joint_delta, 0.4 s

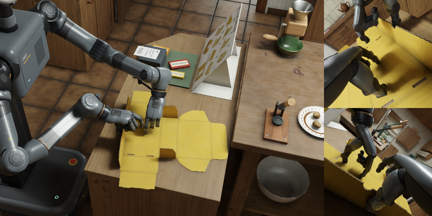R joints 29 52 -59 125 -6 -67 75, 548 -85 867, 37 4 -93, 92 12 38, 49, tips 17 0 121, 27 87 121, 6 44 75, -13 40 67. L joints 46 16 -28 75 66 -83 -46, 607 2 818, -5 -1 -100, -8 100 0, 35, tips 17 -16 122, 28 -91 125, 6 -44 75, -13 -40 66. Torso joints 596. Base. Camera 863 -1194 2179, -12 69 -72, 98 21 4

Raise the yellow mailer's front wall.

R506639541604677567417496t500505499i500500500m500500500r500500500 L485510508536501487519505t500506500i499508500m500500497r500500498 T498 B500500501
